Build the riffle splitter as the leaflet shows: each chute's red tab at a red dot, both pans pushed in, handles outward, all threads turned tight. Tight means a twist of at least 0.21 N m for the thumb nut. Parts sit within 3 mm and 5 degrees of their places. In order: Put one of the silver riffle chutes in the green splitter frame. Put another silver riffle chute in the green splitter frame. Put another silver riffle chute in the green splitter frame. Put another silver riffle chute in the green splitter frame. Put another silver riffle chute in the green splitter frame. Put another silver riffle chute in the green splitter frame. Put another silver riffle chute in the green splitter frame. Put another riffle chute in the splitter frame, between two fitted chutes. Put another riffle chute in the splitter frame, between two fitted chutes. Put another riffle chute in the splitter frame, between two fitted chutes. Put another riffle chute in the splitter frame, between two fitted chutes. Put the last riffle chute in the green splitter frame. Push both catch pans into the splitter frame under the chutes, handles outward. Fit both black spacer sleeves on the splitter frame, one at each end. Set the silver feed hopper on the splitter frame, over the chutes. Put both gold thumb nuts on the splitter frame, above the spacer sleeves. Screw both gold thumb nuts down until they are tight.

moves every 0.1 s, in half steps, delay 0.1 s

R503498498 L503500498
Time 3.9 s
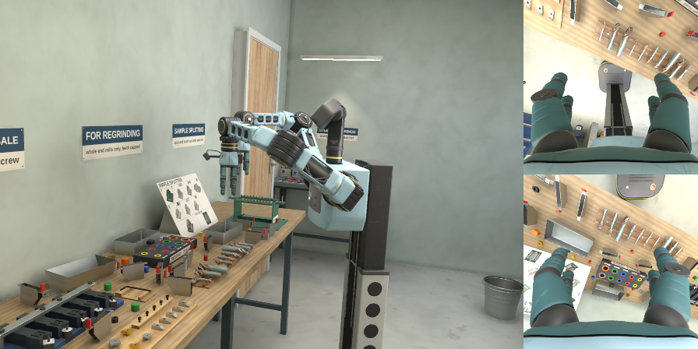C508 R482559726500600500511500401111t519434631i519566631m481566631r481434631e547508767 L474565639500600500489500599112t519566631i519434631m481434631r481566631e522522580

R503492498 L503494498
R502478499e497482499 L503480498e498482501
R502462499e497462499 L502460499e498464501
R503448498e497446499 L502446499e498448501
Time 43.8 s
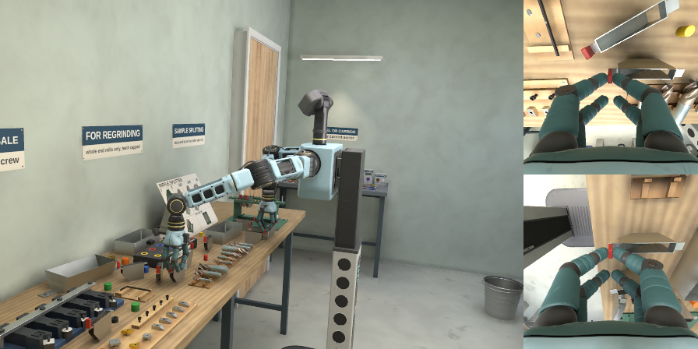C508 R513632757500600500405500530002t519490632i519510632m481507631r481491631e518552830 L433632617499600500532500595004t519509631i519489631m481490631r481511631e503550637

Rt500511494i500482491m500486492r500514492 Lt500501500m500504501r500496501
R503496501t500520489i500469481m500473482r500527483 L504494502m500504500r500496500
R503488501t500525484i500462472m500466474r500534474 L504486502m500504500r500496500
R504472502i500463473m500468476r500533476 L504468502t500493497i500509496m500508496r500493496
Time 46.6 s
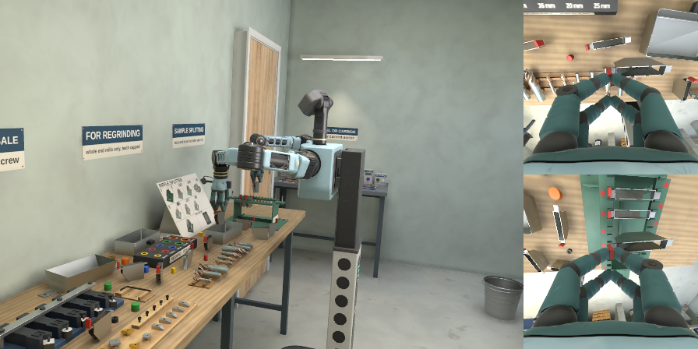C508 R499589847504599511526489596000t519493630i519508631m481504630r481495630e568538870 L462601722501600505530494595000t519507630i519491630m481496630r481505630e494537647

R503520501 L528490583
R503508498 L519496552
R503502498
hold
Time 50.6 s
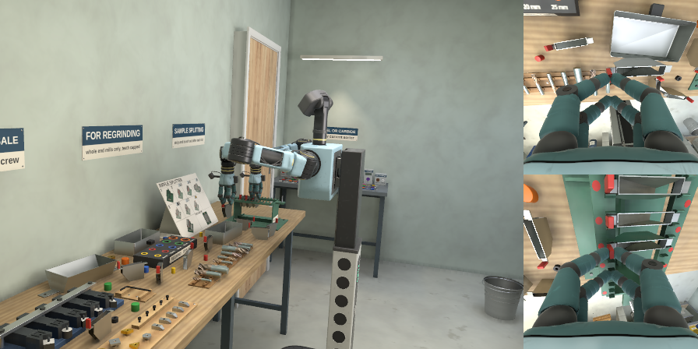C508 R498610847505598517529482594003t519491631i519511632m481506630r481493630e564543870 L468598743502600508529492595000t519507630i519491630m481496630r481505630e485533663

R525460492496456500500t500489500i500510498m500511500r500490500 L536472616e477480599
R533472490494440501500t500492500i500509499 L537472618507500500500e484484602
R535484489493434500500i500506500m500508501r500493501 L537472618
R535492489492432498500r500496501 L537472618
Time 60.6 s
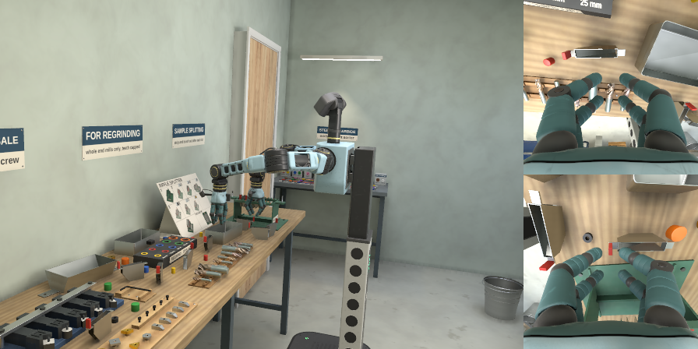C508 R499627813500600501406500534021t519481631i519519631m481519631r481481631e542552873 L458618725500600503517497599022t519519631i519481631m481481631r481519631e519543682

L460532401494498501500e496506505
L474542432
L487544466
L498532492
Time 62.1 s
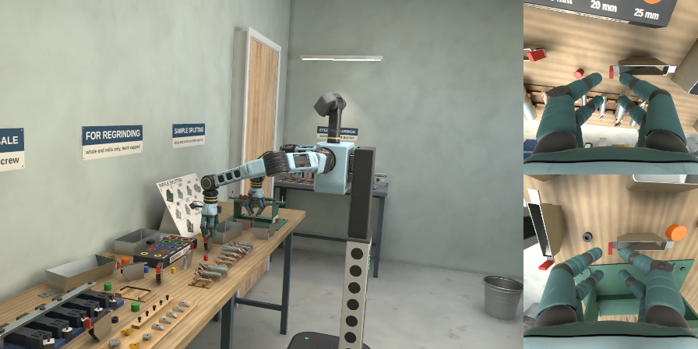C508 R499627814500600500406500534021t519481631i519519631m481519631r481481631e543552874 L451627709500600500516500599022t519519631i519481631m481481631r481519631e519546683

R503498501
hold
Rt500502500i500499500m500499500r500501500 Lt500499500i500502500r500498500
R504510502t500506500i500495500m500495500r500505500 L503508501t500495500i500506500m500504501r500494500
R506530503 L503526501
R508534505t500506500i500495500m500495500r500505500 L503532501t500495500i500506500m500504500r500494500
R505524504t500506500i500495500m500495500r500505500 Lt500495500i500506500m500506500r500494500
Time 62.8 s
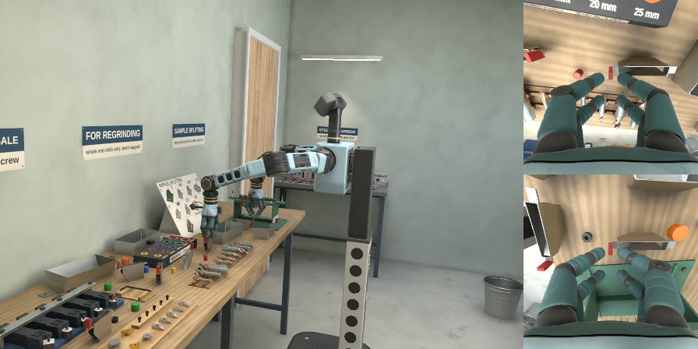C508 R499628814500600500406500534013t519486632i519516631m481516631r481484631e543553874 L452629710500600500516500599015t519515631i519485631m481484631r481515631e519546683

R502510503498502501500t500506500i500495500m500495500r500505500 Lt500495500i500506500m500506500r500494500
R504502502t500506500i500495500m500495500r500505500 Lt500495500i500506500m500505500r500494500
Rt500501499i500498500m500495500r500505500 Lt500495500i500506500m500506500r500494500
Rt500500499i500500499m500495500r500505500 Lt500500499i500501500m500506500
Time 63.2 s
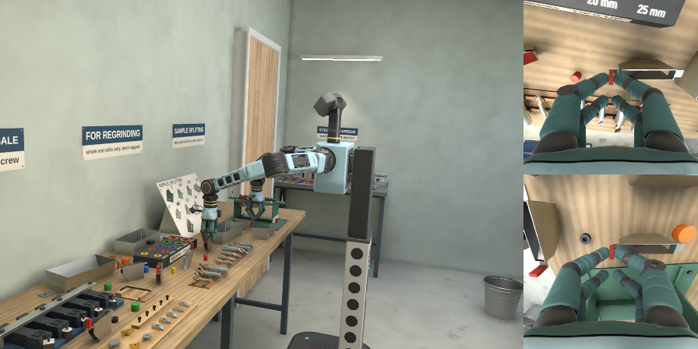C508 R499632814500600500406500535003t519492632i519511631m481510631r481490631e543554874 L451632709500600500515500599004t519510631i519490632m481490631r481509631e518547683

Rt500503499i500497499m500499500r500501500 Lt500498499i500504498m500501499r500498499
Rt500514494i500482492m500486492r500514492 Lt500488494i500519490m500515492r500484491
R503496501t500522488i500470482m500473482r500527482 L503496501t500479489i500531481m500528482r500471481
R503492501t500526484i500462474m500467475r500533475 L503492501t500474484i500537473m500534474r500465473
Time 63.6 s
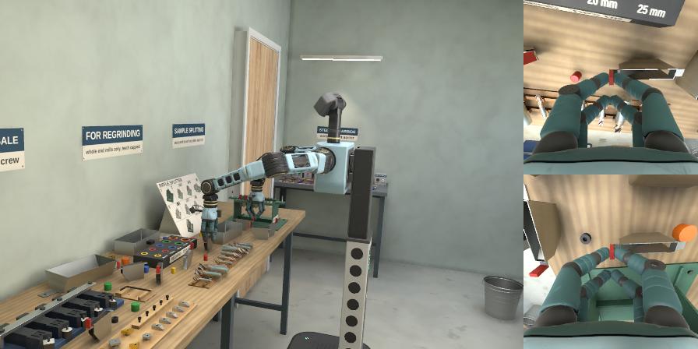C508 R499632815500600500406500535001t519493631i519511631m481506631r481494631e543554874 L451632709500600500515500599002t519509631i519492631m481493631r481505631e518547683

R503478501500502500500 L503476501t500475485
R503460501501504502500t500524485i500463474 L504456502r500467474
R503432501501510502500 L508426505m500533475
R503402501501516502500 L511396507
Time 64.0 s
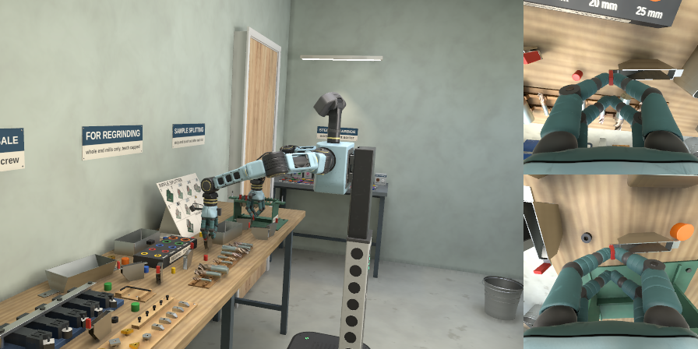C508 R499629814500600500407500536000t519495630i519510631m481505630r481495629e543553874 L451629709500600500516500599000t519508630i519493631m481494630r481504630e519546683

R505380504501522502500 L527386526502500499500
R507370508501526502500 L547394549
R513372518501536502500e516434519 L570418572503502498500
R520380530502550503500 L585446589503504498500e518486487
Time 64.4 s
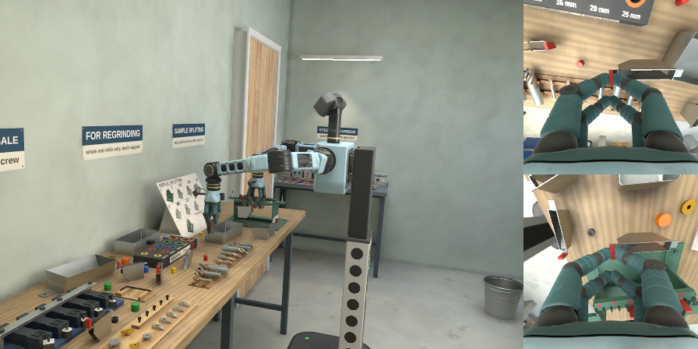C508 R499610815499600501411499546000t519495630i519510631m481505630r481495629e544544877 L455611713500600501516499599000t519508630i519493631m481494630r481504630e523542679

R528394544504562502500 L593466596503504498500
R535412551504568502500 L597478601503504498500
R539430558505570501500 L599480602505504497500
R538444561506572503500 L599482602505506497500
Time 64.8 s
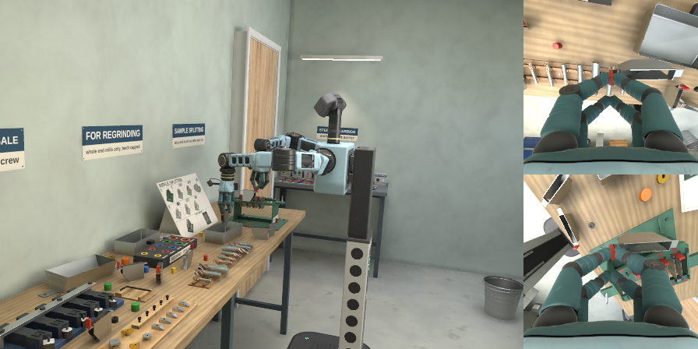C508 R503592821497600502431497572000t519495630i519510631m481505630r481495629e549535882 L469604728500600502518498598000t519508630i519493631m481494630r481504630e526541676

R539454563506572503500 L599482602
R539462563505572501500 L599482602505504497500
R538474561505572501500 L598482603506504499500e471478529
R536488558507574500500 L599482602506506499500e466472536
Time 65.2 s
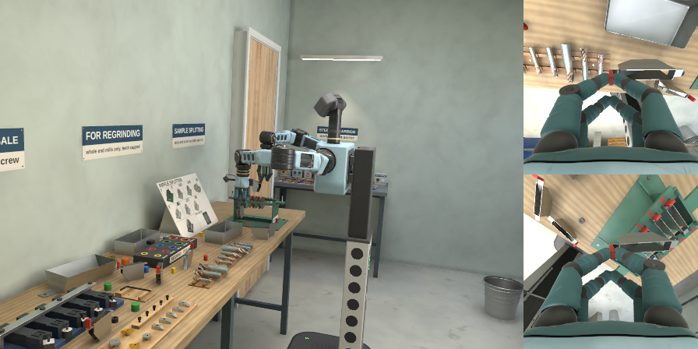C508 R510582832498600507471493595000t519495630i519510631m481505630r481495629e558529891 L487601748500600504521496598000t519508630i519493631m481494630r481504630e523539679

R532512551506572499500 L598482603505506497500e457470549
R526540540506570499500t500523486i500462473 L599484602505504497500e453470558
R519554528504558500500 L599484602505504497500e450468569
R512552516504542500500 L598484600505504497500e450464581
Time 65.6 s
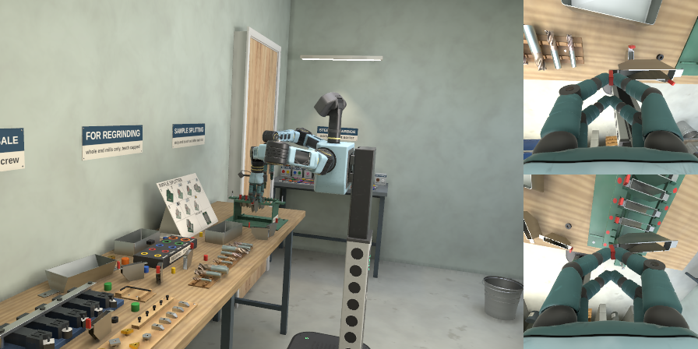C508 R515585841501599510513490599000t519495630i519510631m481505630r481495629e562530895 L504598765501600507523493597000t519508630i519493631m481494630r481504630e516533688

R507538508502524499500 L590484591505504497500e456466579
R503524501502512499500 L576488574505504497500
L553492550
hold
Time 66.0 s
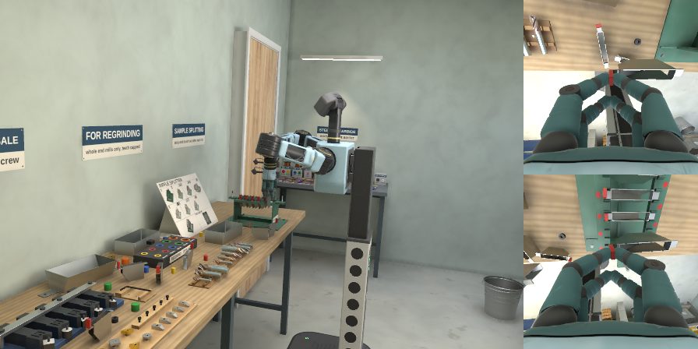C508 R516592842504599511527488596000t519495630i519510631m481505630r481495629e562532895 L516596779502600508525492596000t519508630i519493631m481494630r481504630e510529699

R503500498501502502500 L512498509
hold
hold
hold
